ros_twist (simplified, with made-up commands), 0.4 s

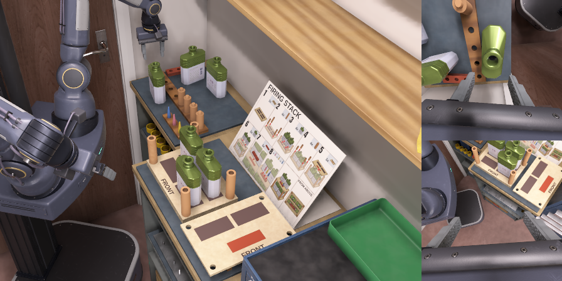R 349 -339 440, 10 53 -84, 98 -18 0, 110. L 238 520 199, -3 7 -100, -88 -48 -1, 58. Base. Camera 789 -1114 1300, -14 73 -67, 98 20 1

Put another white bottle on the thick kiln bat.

right_twist: {linear: {x: 0.000, y: 0.000, z: 0.000}, angular: {x: 0.00, y: 0.00, z: 0.00}}
right_gripper: {position: 0.110}
left_twist: {linear: {x: 0.030, y: -0.043, z: -0.002}, angular: {x: -0.12, y: -0.06, z: 0.03}}
left_gripper: {position: 0.058}
cmd_vel: {linear: {x: 0.000, y: 0.000}, angular: {z: 0.000}}
